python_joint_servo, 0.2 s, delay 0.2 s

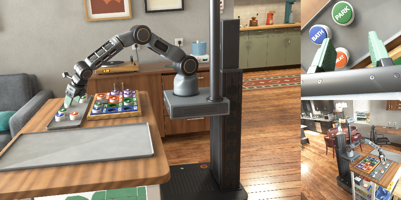R joints -18 47 74 -34 41 -111, 679 126 888, 46 -24 -85, -47 -88 0, 58. Torso joints 440. Base. Camera 337 1562 1291, -4 -96 -29, -100 6 -7
arm.servo_j([-0.313, 0.817, 1.296, -0.600, 0.723, -1.945])
arm.gripper.move(0.058)
torso.move(0.440)
base.move(0.000, 0.000, 0.000)

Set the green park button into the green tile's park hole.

arm.servo_j([-0.250, 1.030, 0.947, -0.506, 0.790, -2.149])
